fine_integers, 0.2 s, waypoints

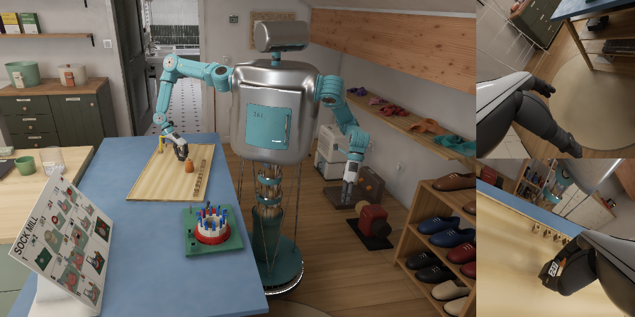R 95 -463 55, 0 0 -100, 14 99 0, 12, tips 15 29 124, 15 68 125, 6 43 69. L 192 366 89, -14 -3 -99, -99 -5 14, 96, tips 15 12 123, 21 -106 124, 4 -106 125. Base. Camera 1375 311 794, -84 -30 -45, -34 94 1
9531,-46271,5495,2198,31335,-47,1191,1492,2859,12365,1549,6757,12478,620,4343,6909,19193,36591,8868,21839,-20805,-1216,9600,1513,1195,12310,2121,-10565,12424,410,-10619,12530,0,0,0

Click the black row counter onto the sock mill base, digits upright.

12693,-46186,8495,629,31396,-38,66,1950,6675,10535,2236,2850,10576,625,4346,6332,19191,36567,8880,21839,-20804,-1217,9600,1512,1195,12310,2121,-10564,12425,410,-10618,12530,27,21,-2
